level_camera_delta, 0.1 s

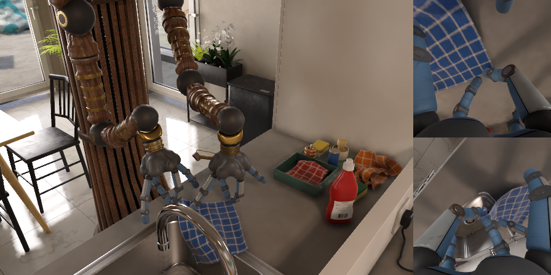R -129 722 899, 25 94 -24, 75 -34 -57, 0, tips 0 -10 176, 116 0 177, -2 8 175, -115 0 177. L 58 735 930, 0 100 1, -50 0 87, 8, tips 0 14 177, 141 0 162, 0 -13 176, -141 0 162. Base. Camera 1686, -1 48 88, 100 3 0

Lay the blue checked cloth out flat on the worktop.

R500500500t500515490i500500500m502478485r499500500 L497509500499502500492t500498499i502500498m500502498r498500498 B500500500
